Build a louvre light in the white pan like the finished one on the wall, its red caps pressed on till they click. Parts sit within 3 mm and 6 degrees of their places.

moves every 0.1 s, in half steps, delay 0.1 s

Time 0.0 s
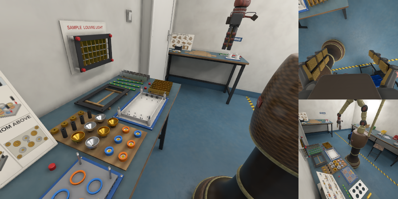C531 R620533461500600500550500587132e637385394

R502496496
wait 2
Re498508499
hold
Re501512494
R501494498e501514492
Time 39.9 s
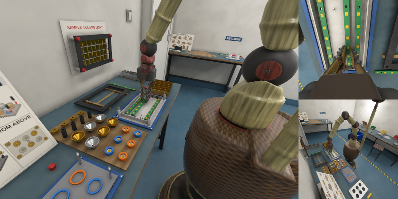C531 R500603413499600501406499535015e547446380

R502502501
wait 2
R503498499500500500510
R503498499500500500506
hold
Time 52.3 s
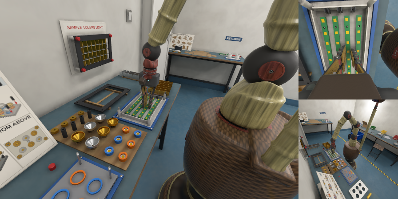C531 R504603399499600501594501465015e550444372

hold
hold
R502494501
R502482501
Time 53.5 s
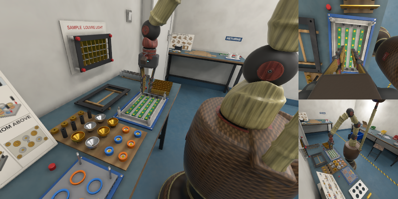C531 R500583413499600500599501483017e557437374

R478498595502462501500
R479498593502462501500
R479498593502462501500
R476498594504462502500
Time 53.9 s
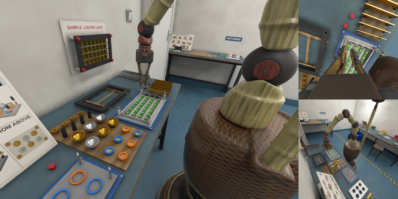C531 R495583434500600499599500512014e551443385

R477498593504462502500
R477496593502462501500
R477496593502462501500
R479498593502462501500
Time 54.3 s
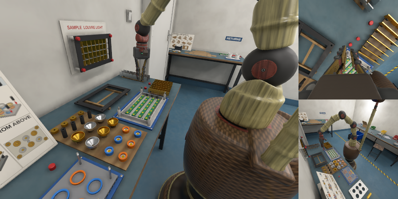C531 R490583454499600500592501540014e546450397

R477498593502462501500
R477498593502462501500
R478498591502462501500
R478496591502462501500
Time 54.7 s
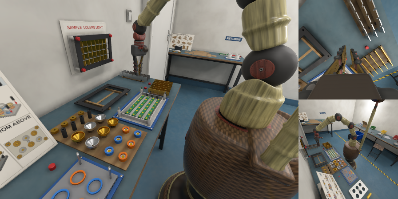C531 R484584475499600499577501564014e542460409

R475496592504462502500
R477496593504462502500
R477500588502462501500
R479510583502466501500
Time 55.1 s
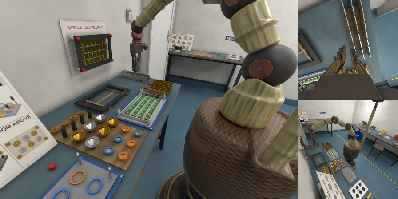C531 R479583495499600500555501584014e537473421

R483524569502472501500
R489530541504482502500
R496528514504492502500
R501512498
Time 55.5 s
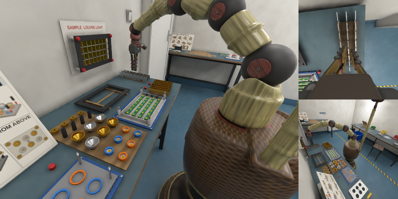C531 R475589508499600500539501592014e535485428

hold
R499496497
hold
R501500498
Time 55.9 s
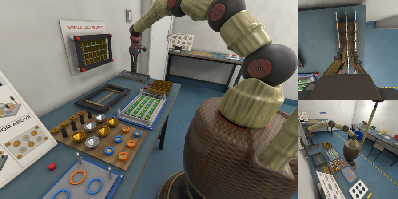C531 R475591508499600501539500592014e535485428

R502504496500500500500
R501512494
R501522494
R500526496
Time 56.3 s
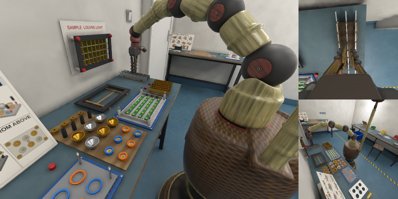C531 R475593508499600500539500592014e534487428

R502524496
R502516496500500500500
R502506496
hold
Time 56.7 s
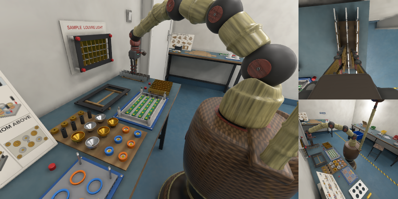C531 R475598508499600500539500592014e534489429

R501496498500500500486
hold
hold
hold
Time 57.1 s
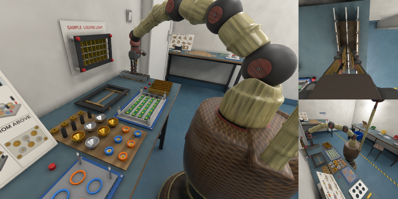C531 R475599508499600500539500592014e534490429

hold
hold
R502496496
hold
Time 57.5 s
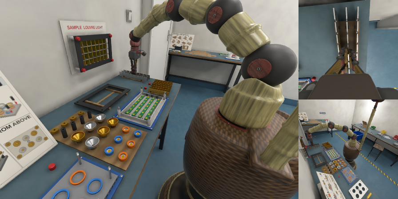C531 R475599508499600500539500592002e534490429

hold
hold
R502494496
R501482498
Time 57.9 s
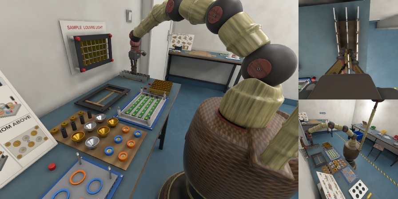C531 R475599508499600500539500592002e534489429

R501466498
R502444496
R502428490500502500500
R506418472500512500500
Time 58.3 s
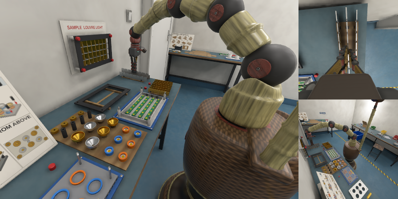C531 R475589508499600500539500592002e535484427

R509424449500522500500
R511448429501528498500
R513478414501534498500
R513496410500536500500
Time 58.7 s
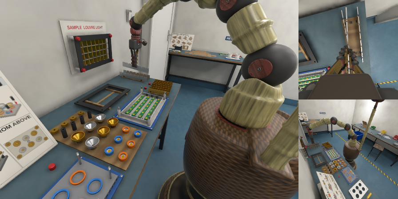C531 R478578494499600501557499582002e538468417

R514498412500536500500
R514496412500536500500
R514494412500536500500
R514494412500536500500
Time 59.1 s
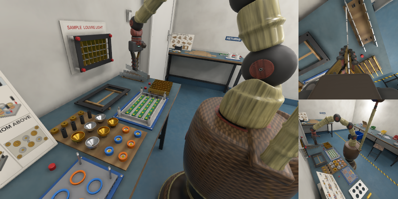C531 R481579475499600503577499563002e542456405

R517496411500536500500
R514496412500536500500
R514496412498536499500
R514496412498536499500
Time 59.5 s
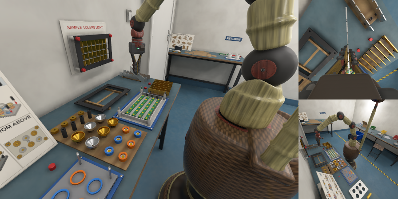C531 R484579456500600503592499540002e545449394

R514496412500536500500
R516494413500536500500
R516496413499536502500
R516496413499536502500
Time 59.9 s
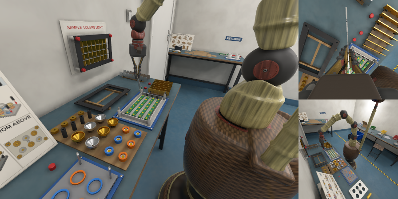C531 R487578438500600504599500514002e549442383

R516496413500538500500
R513496414500538500500
R514498412499536502500
R516502413499536502500
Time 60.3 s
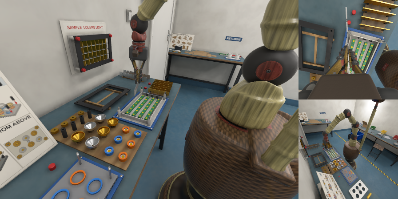C531 R490579419500600505599500486002e553438373

R516510418499534502500
R513536436500528500500
R508556457500520500500
R504556480
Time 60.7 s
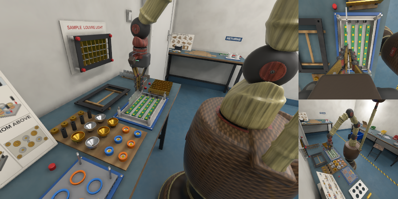C531 R492586404501600505594501466002e552439368

R502538494499502502500
R504516500
hold
hold
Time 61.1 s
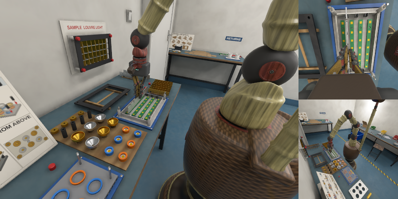C531 R492592403501600505594501465002e550441370

hold
R501502503
R501506503499500502500
R501510503
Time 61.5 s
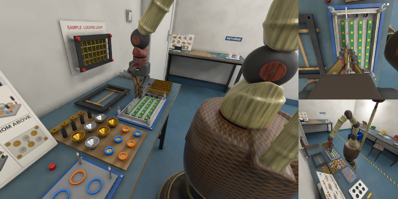C531 R492593404500600505594501465002e549441370

R502508501
R501504498
R502500496
R502502496497502501500
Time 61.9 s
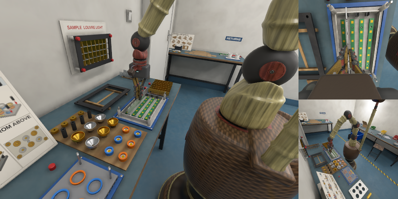C531 R492595403500600505594502465002e548442370

R503502499495502502500
R502504501495500502500
R502504501495500502500
R504508502
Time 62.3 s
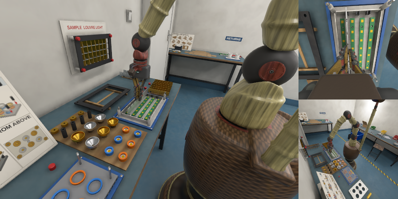C531 R492596404499600501593501464002e548443372

R502512501
R502512501
R502510501
R504506502
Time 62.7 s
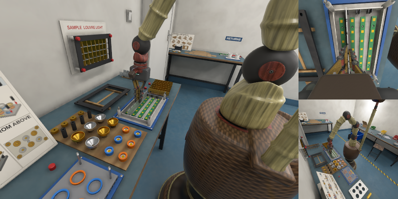C531 R492599404499600501593501464002e546445373

hold
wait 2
R502498501500500500510
R502498501500500500507
hold
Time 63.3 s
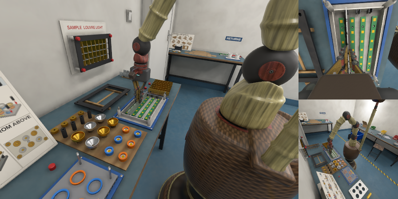C531 R492599404499600501593501464002e546445374

hold
hold
hold
R503488499
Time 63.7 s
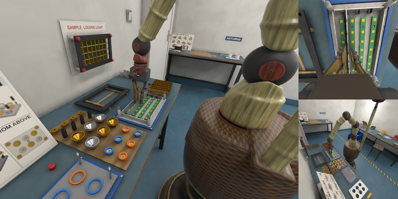C531 R492600404499600501593501464013e546445374

R503474499
R501454503499498502500
R500434509499496502500
R499432528500488500500
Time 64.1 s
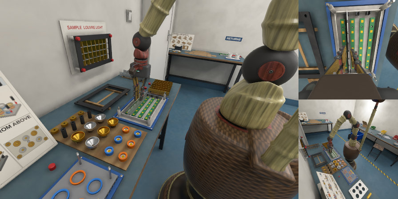C531 R492591404498600500594502466013e551440371

R491446555501476498500
R486470577499468497500
R483488584500464500500
R486496583500462500500
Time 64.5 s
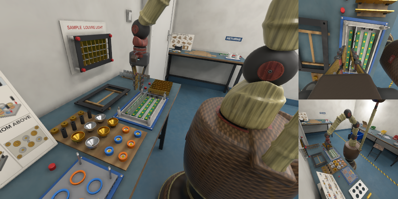C531 R489584419498600500599501487013e551440376

R488496582502462501500
R488496582502462501500
R487496581502462501500
R485496581503464499500
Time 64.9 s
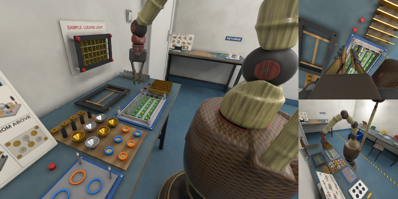C531 R486583437498600499599502515013e547445386

R485498581503464499500
R485498581502462501500
R487498580502462501500
R487496581502464501500
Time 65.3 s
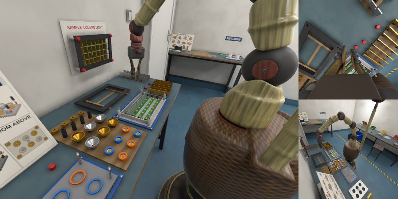C531 R482584454499600500591501542013e543451396

R485496581502464501500
R485498581502464501500
R485498579502462501500
R487496580502462501500
